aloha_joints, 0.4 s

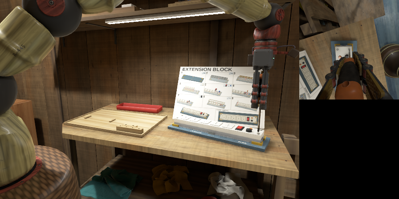R joints 29 44 12 50 0 73 -122, 710 -376 963, 0 0 -100, -100 -6 0, 27. Torso joints 140. Base. Camera -48 -530 1130, 74 64 -21, 65 -76 -2
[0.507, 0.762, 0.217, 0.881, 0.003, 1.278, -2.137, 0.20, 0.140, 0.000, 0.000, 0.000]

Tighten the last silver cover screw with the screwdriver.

[0.509, 0.769, 0.220, 0.880, 0.004, 1.271, -2.103, 0.00, 0.140, 0.000, 0.000, 0.000]
